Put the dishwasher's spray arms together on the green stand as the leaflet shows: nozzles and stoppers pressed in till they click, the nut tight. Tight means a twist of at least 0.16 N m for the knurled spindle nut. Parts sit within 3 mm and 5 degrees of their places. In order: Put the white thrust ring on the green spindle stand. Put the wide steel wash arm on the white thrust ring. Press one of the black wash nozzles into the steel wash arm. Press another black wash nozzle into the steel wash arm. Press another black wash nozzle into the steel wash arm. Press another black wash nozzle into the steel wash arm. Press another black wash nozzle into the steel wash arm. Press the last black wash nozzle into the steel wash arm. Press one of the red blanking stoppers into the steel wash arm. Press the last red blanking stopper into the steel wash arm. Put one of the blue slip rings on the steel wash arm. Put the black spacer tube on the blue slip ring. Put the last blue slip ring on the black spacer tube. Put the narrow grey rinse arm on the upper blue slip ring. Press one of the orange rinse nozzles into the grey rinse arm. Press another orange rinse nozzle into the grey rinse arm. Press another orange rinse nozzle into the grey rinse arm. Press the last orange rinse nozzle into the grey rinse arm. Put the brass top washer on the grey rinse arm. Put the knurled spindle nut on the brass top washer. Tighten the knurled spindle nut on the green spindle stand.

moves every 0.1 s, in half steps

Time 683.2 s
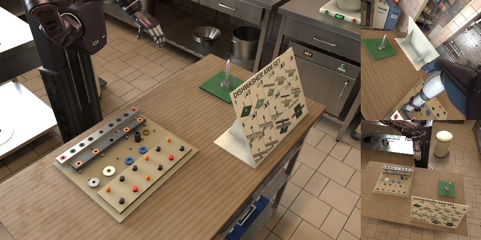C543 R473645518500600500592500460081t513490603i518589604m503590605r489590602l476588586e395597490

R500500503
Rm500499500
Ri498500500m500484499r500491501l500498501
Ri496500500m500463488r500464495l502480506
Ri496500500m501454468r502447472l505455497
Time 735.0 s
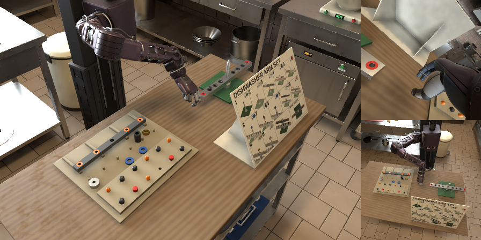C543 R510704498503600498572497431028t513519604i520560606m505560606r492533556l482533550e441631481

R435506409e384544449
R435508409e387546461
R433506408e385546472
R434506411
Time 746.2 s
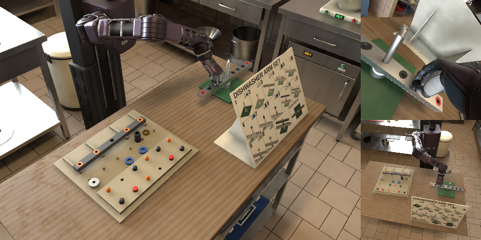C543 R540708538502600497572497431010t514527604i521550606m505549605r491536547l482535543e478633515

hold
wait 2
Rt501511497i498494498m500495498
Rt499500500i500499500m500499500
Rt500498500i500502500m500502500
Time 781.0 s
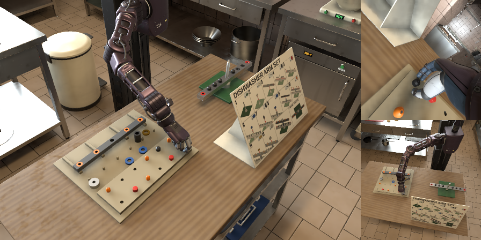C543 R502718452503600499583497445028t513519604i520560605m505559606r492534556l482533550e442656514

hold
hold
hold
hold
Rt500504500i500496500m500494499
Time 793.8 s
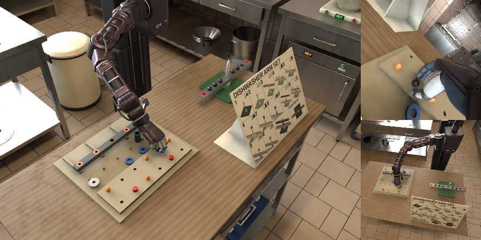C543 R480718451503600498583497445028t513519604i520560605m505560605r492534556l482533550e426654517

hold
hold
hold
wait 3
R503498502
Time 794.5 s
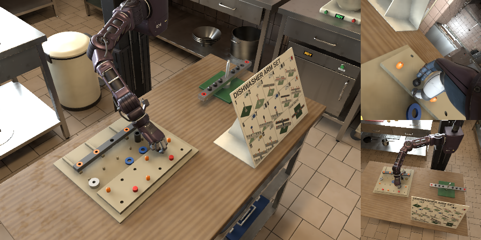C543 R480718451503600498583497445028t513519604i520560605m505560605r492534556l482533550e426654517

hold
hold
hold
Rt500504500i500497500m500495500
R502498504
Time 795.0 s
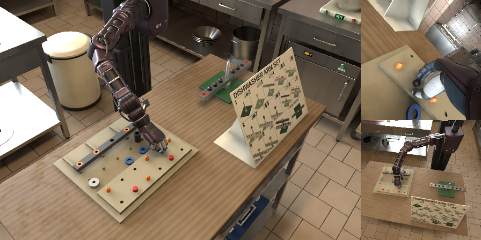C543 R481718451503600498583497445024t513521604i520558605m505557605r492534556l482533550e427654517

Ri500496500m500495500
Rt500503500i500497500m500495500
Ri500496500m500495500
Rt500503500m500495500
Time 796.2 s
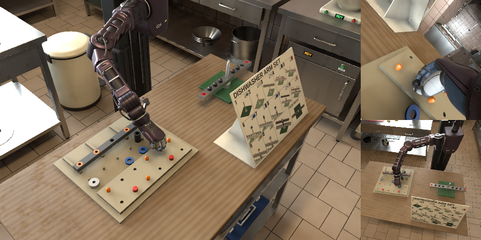C543 R481716451503600498583497445010t513527604i520551605m506549605r492533553l483533548e426653517

R524438522m499491496r500500498
R546432538t501515495i498492498r500500498l500500498
R569448555500502500500t501516495r500500498l500500498
R584468565t501518494i498490497m500491496r500500498
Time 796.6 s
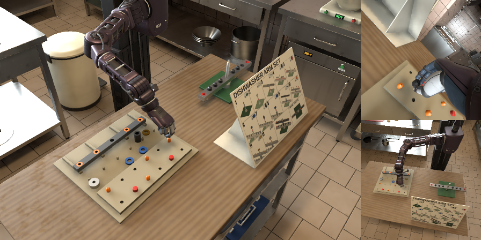C543 R491705459503600498583497444010t513527604i520552605m505548605r492533551l482533546e423651518

R593480572500502500500t501520492i499489496m500490495r500500498l500500498
R595486573r500501498l500501498
R596488576
R596488576501502498500m498489494
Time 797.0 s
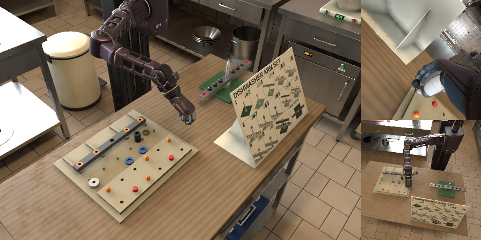C543 R510702473503600498582496443010t513527604i521551605m506548606r492534548l482534544e429648516

R594486575e559474490
R595488573t502519492i497490496r499501499l500501499
R593486572500502500500
R594488575t503518493i497488495m501492496
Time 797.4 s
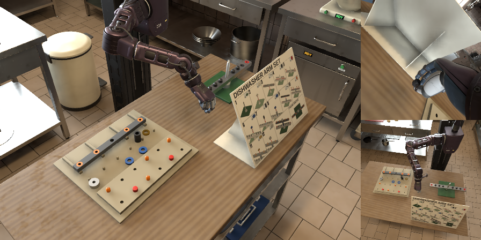C543 R529700487503600498581497442008t513529603i520552605m504547604r491535548l482535543e442644515

R593488577500502500500
R590488577r500501499
R588488583500502500500e585480512
R585490588e584482516
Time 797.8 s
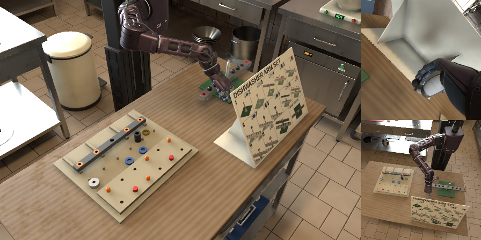C543 R547698502502600498581497441008t514528603i521552605m505547605r491536547l482535543e459640516

R578490590500502500500e581482521
R570492595e579486524
R564492600498502499500e578488529
R558496604e571490531
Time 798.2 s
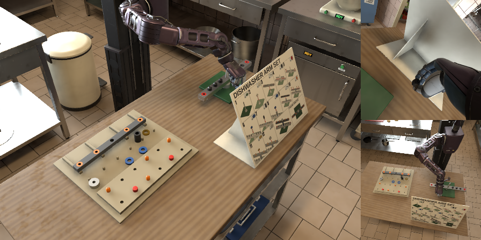C543 R561696521502600498580497440008t514528603i521552605m505547605r491536547l482535543e475637520

R552496609501502498500e573494535
R545498612e568490539
R536500615500502500500
R532500617e569486552
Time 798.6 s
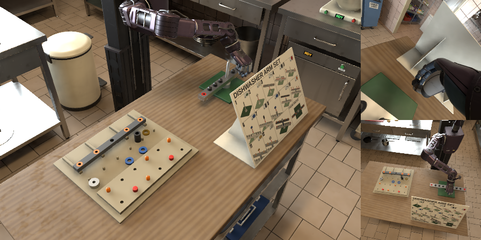C543 R570696543503600498579497439008t514528603i521552605m505547605r491536547l482535543e489635528

R525500619e565486554
R522502620500502500500t500518493i497487495m499493497e562490557
R520502620e562490564
R519504617e560490570
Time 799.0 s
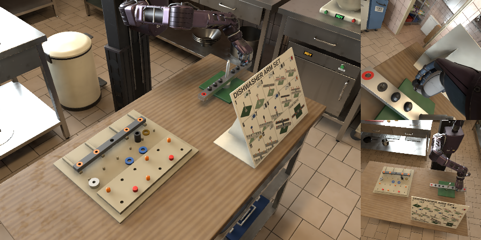C543 R575697566503600498578497438008t513528603i520552605m504546605r491536547l482535543e502633540

R517510603e553496567
R513518581500502500500e542506555
R507528549
R502530521
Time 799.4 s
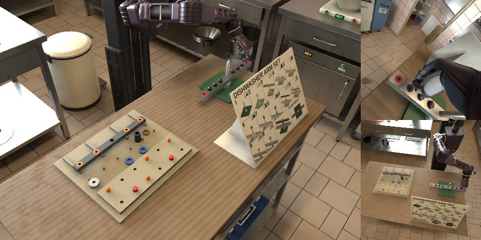C543 R578701580502600498578497437008t513528603i520552605m504546605r491536547l482535543e511634551

R499522504
hold
hold
R498500503
hold
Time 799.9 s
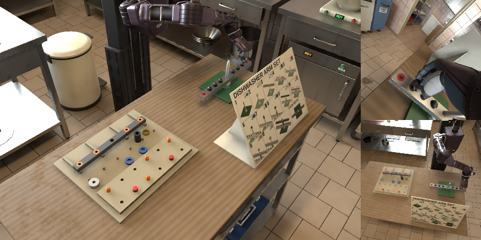C543 R578703580503600498578497437008t513528603i520552605m504546605r491536547l482535543e512635551

R496504502498500499500
R494508501495500496500
R496514502491500499500
R499518504490500503500
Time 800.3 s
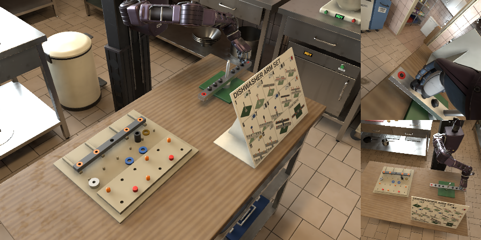C543 R577706580503600494578494438008t513528603i520552605m504546605r491536547l482535543e512636552

R499514504492500504500
R496508499495500504500i497486495m501493497
hold
hold
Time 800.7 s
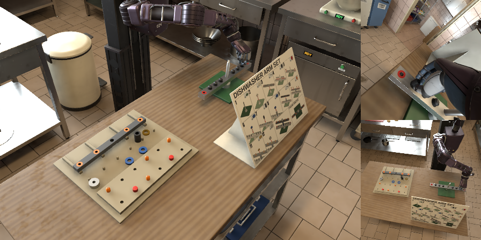C543 R577707579501600491578494438008t513528603i519552605m505546605r491536547l482535543e514637553

R497500500
hold
hold
hold
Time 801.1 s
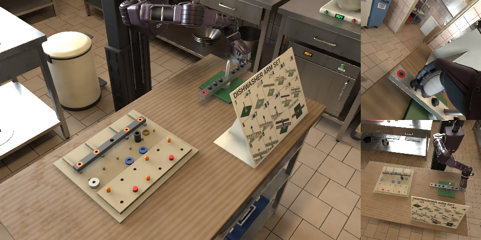C543 R576707579501600491578494438008t514528603i519553605m505546605r491536547l482535543e513637553

Rt499517494i498485494m500494497
R497500500t498511497i499488496m500498499
hold
Rt499512496
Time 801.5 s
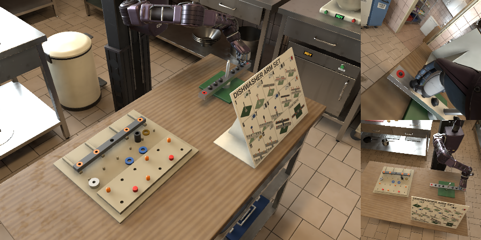C543 R576707579501600491578494438009t512527604i521551605m505547605r491536547l482535543e513637553

R499500502t501514495m500496498
Rt502516495i497488496m500494498
hold
R499502502t502517494i497487495
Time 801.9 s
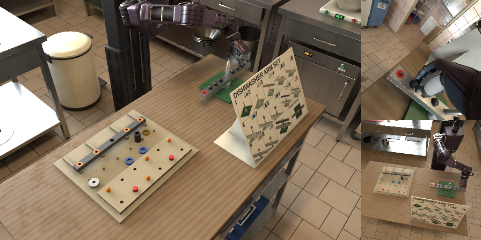C543 R576707579501600491578494438009t512527604i520551605m505546606r491536547l482535543e513637553

R499506504499500502500m500494497
R499512504496500502500t503518494
R499518504496500502500m500494497
R498522503t503520493i497486495m500493497
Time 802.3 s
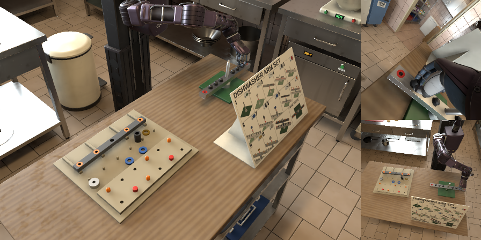C543 R576709579500599489578493438008t512527604i520551605m505546605r491536547l482535543e514638554

R498526503t504521492i497485494
R498528503
R500522503500500503500
R500518503t503521492i498489496m499490495
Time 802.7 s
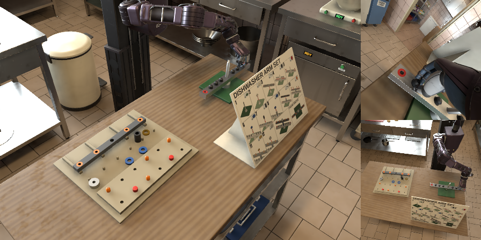C543 R576711579500599489578493438008t512528604i520551605m505546605r491536547l482535543e514640554

R500508503
R500496503503500500500e497490498
R501490498505500496500
R501486496507500493500
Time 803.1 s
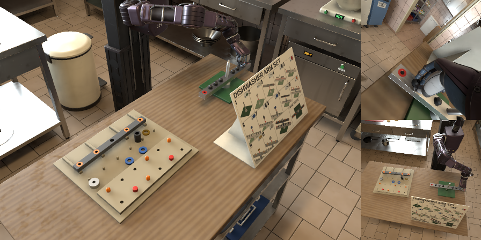C543 R576710579501600492578494438007t512528604i520552605m504545605r491536547l482535543e514638553

R500484497507500493500
R500486497507500493500
R502494501
R502502501500500500500
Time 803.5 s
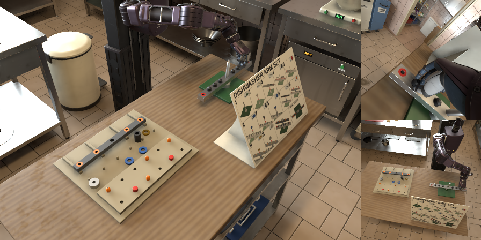C543 R576708578505600496578493437007t512528604i520552605m504544605r491536547l482535543e512638550

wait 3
Rt501511497i499493498m500496498
Rt500499500i500499500m500500501
Rt500498500i500502500m500502500
Rt500496500i500504500m500504500
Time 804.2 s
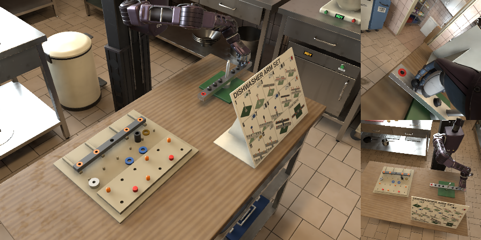C543 R577708578504600495578494437010t512526604i521553606m504545606r491536547l482535543e512638551

Rt500491500i500509500m500514500r500500501l500500501
Rt500492500i499509500m501516500r500497503l500499504
Rt500496500i499503500m501511500r500498505
Rm501503500r500499503
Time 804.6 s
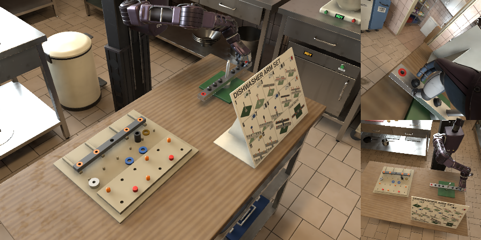C543 R577708578504600495578494437030t512519604i520562606m504560605r491533550l482534546e512638551

Rr500500502l501498503
Rr500500502l501499503
Rl500500503
Rr500500502l500500501
R499486502r500500502l500500501
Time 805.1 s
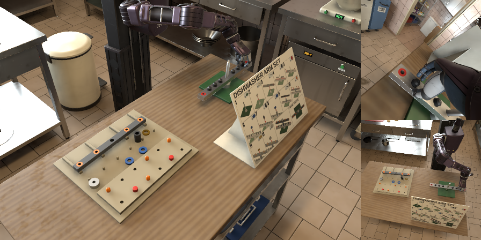C543 R577708578504600495578494437028t512519604i520560606m505560605r492533553l482533549e512638551

R498466499
R496456475
R491466434500502500500r500500501e465476460
R488482400500504500500e454486445
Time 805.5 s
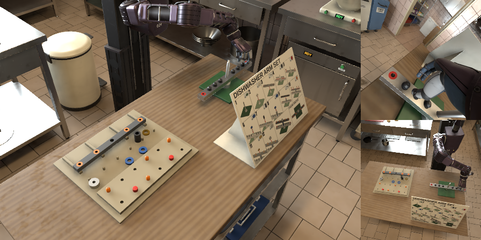C543 R576702572504600495577494437028t512519604i520560606m505560605r492533555l482533550e508634547

R487490385500504500500e449494441
R486494382500504500500e448500443
R488496383500504500500e449504448
R484496385500506500500e448504453
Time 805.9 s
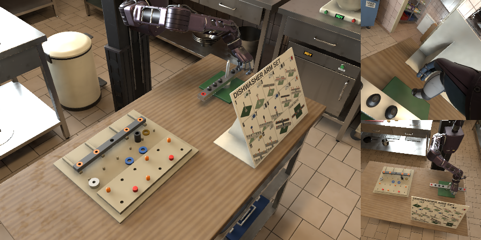C543 R573700549504600496576494435028t512519604i520560606m505560605r492533555l482533550e498633535

R480496387500506500500
R475496388500506500500
R467500388
R461502390500504500500e444506465
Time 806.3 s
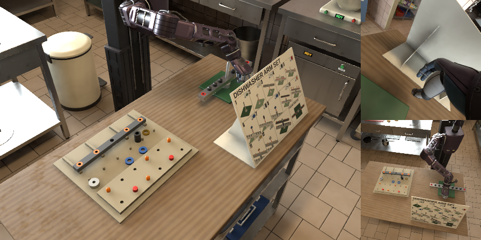C543 R568700525504600496573495432028t512519604i520560606m505560605r492533555l482533550e487636527

R453502395500506500500
R448502398500506500500
R441504401499506502500
R434506403500506500500
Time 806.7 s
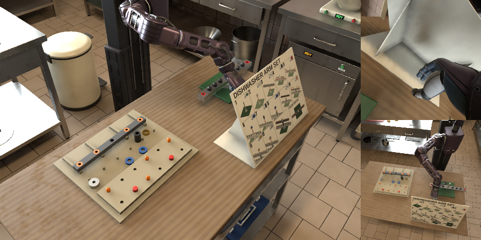C543 R558701504503600496571495430028t512519604i520560606m505560605r492533555l482533550e475638520

R429506407500506500500
R424508411500506500500
R419510417500506500500
R416510422500506500500
